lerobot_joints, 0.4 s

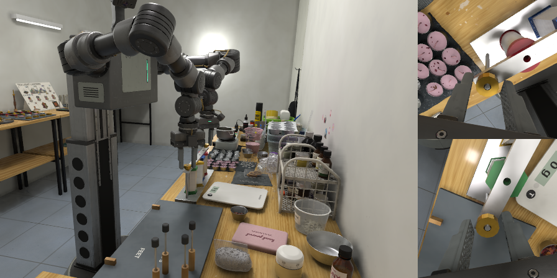R joints 103 22 -126 117 -57 -2 -133, 445 -183 140, 0 0 -100, 72 70 0, 35. L joints 96 15 -112 121 -69 -6 155, 407 119 142, 0 0 -100, -61 -79 0, 35. Torso joints 763. Base. Camera 803 -1037 461, -31 92 -24, 95 32 4
{"right_j1.pos": 103.5, "right_j2.pos": 21.8, "right_j3.pos": -126.3, "right_j4.pos": 117.5, "right_j5.pos": -56.7, "right_j6.pos": -2.4, "right_j7.pos": -133.3, "right_grip.pos": 32, "left_j1.pos": 95.6, "left_j2.pos": 15.3, "left_j3.pos": -112.4, "left_j4.pos": 120.7, "left_j5.pos": -69.4, "left_j6.pos": -6.0, "left_j7.pos": 155.4, "left_grip.pos": 31, "t1.pos": 763.4, "forward.pos": 0.0, "left.pos": 0.0, "turn_left.pos": 0.0}

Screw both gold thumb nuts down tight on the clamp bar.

{"right_j1.pos": 103.4, "right_j2.pos": 21.8, "right_j3.pos": -126.2, "right_j4.pos": 117.4, "right_j5.pos": -56.8, "right_j6.pos": -2.4, "right_j7.pos": -133.4, "right_grip.pos": 32, "left_j1.pos": 95.2, "left_j2.pos": 15.4, "left_j3.pos": -111.8, "left_j4.pos": 120.6, "left_j5.pos": -70.0, "left_j6.pos": -6.0, "left_j7.pos": 162.9, "left_grip.pos": 31, "t1.pos": 763.3, "forward.pos": 0.0, "left.pos": 0.0, "turn_left.pos": 0.0}
